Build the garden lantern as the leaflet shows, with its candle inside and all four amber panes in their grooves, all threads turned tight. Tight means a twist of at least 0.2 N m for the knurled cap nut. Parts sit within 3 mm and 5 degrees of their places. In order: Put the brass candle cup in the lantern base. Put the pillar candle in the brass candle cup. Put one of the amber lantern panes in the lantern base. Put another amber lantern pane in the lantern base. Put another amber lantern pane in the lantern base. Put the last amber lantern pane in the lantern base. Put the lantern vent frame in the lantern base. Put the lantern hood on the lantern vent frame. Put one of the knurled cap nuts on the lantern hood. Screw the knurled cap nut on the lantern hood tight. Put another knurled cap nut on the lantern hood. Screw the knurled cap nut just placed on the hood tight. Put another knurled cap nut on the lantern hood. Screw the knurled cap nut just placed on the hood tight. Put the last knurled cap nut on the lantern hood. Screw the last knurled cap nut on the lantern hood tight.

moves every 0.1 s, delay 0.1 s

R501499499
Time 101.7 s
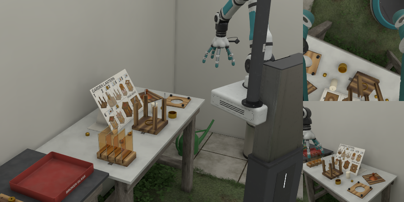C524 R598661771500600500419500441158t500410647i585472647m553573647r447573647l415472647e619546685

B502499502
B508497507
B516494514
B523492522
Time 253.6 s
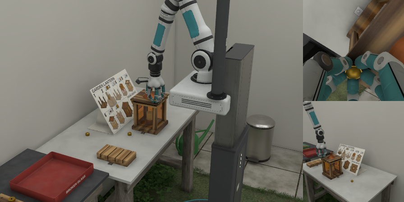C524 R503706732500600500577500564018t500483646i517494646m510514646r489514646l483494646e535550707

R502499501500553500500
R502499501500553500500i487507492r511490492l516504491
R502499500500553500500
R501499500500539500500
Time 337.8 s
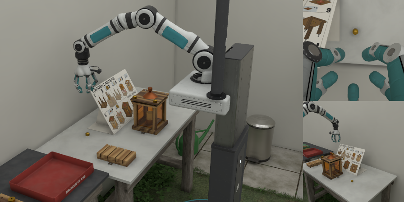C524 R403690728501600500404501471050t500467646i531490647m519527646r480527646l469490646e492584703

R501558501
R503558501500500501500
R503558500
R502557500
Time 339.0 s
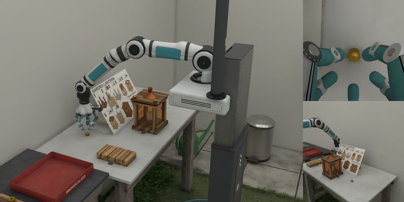C524 R402746728501600500406501465050t500467646i531490647m519527646r480527646l469490646e480621706

R502507500t500503500i497501500m498498500r502498500l502501500
R502516500500499501500t500505500i495501500m497496500r503497500l504501500
R502522500r503497500
R501521501t500505500i495501500m497496500r503496500l504501500
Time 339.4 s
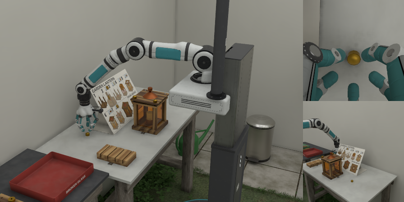C524 R402749728500600500407500464046t500469646i529491647m518525646r481526646l470490646e480624706

R502517500t500501500i499500500m500499500r500499500l501500500
R501511500t500506498i492503497m495493497r505493497l508503497
R501505500t500501500i499501500m500499500r500499500l501501500
Rt500502499i496501499m498497499r502497499l503501499
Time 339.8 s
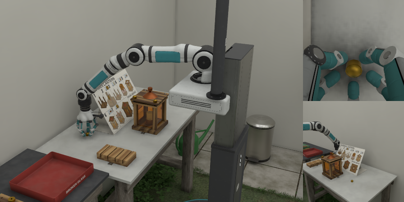C524 R402757728500600500407500464038t500474646i525492646m516522646r484522646l474491646e480631707

Rt500506497i491503496m494492496r505493496l509503496
Rt500499500i501500500m500501500r500501500l499500500
Rt500498502i502500502m501502502r499502502l498499502
Rt500500503i501500503m501502503r499502503l498499503
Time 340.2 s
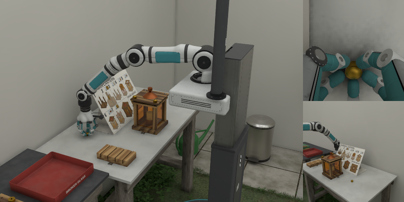C524 R402758728500600500407500464025t500479644i518494644m511516644r488517643l480494643e480632707

R501499500500499500500t500506502i495501502m498496502r502496502l504501502
Rt500510500i491503500m495492500r505492500l509503500
R501499500500501500500t500506500i494502500m497496500r506492500l510503500
Rt500506500i495502500m496495500r503496500l505502500
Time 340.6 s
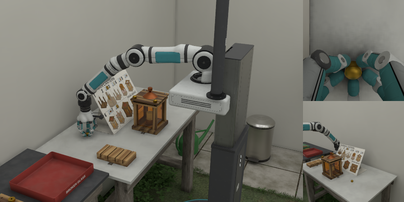C524 R402758728500600500407500463024t500481647i518494647m512516647r488517647l480493647e480632707

Rt500504498i494502497m497496498r502497498l504501498
Rt500508495i488504493m493491494r505492494l509503494
Rt500512492i483505489m490487490r509488490l515505490
R502497501m490487490r510487491l516505490
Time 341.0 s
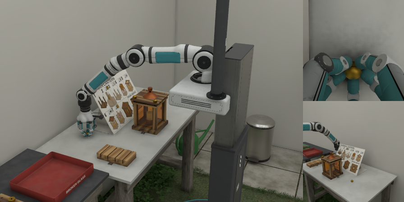C524 R402758728500600500407500464019t500483647i516495647m510514647r489515647l482494647e480632706

R502485501
R501471501
R501457500
R502449500
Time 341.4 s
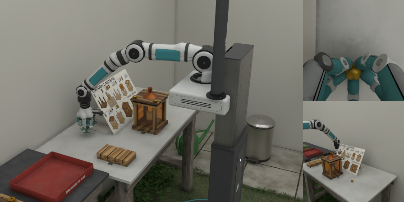C524 R402750728500600500407500464018t500484646i516496647m510514647r489515646l483494646e480626707

R501444500
R501443501
R501442501
R502442501
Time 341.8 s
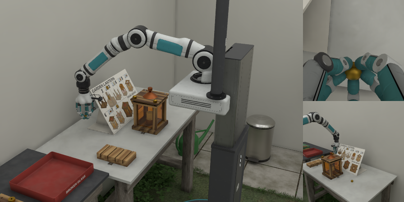C524 R402726728500600500407500464018t500484646i516496647m510514647r489515646l483494646e483607706

R502443500i484503491l514506492
R502443501
R506444503499497500500
R513449507499493500500
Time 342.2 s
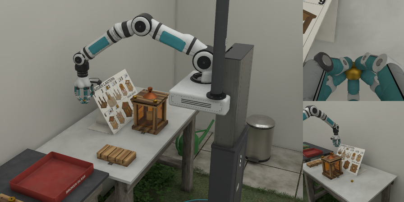C524 R402702728500600500407500464018t500484646i515496647m511514647r489515646l483495646e488592704

R528465516500486500500
R541483524500478500500
R548495528500474499500
R550500528500473499500
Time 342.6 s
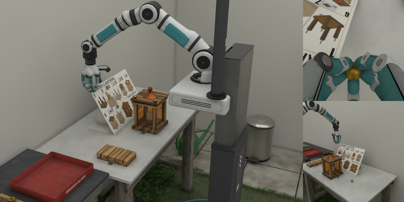C524 R415690736499600500419499442018t500484646i515495647m511514647r489515646l483495646e498577706

R550503528500472500500
R550503528500472500500
R550502528501473500500
R550502528501473500500
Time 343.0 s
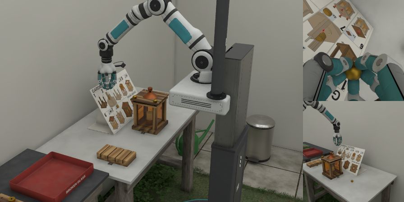C524 R436691748499600499449499414018t500484646i515495647m511514647r489515646l483495646e509568711

R550502528500472499500
R550502528500472499500
R550502528500472500500t500510495m489488491r509487491l515505491
R550502528501473500500
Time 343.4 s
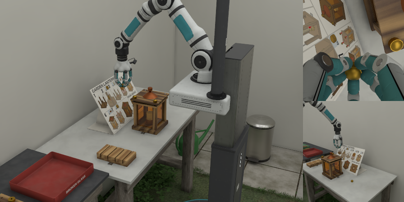C524 R458692760499600499488499401018t500484646i515495647m511514647r489515646l483495646e519562715

R549502528501473500500
R549503527500473499500
R546508526500474499500
R540514522501478500500
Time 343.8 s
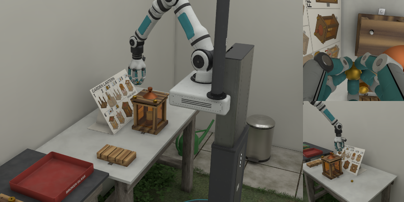C524 R479694772499600499528499404018t500484647i515495647m510514647r489514646l483494646e528559720

R526520514501486500500
R512521506500493499500
R504514501
R501504500501499500500
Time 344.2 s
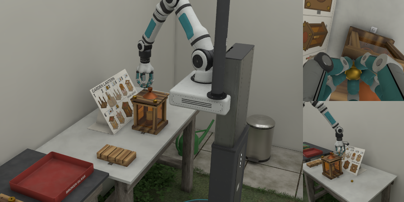C524 R488703777500600499546499411018t500484647i515495647m510514647r489514646l483494646e530562727

hold
R501498499
hold
hold
hold
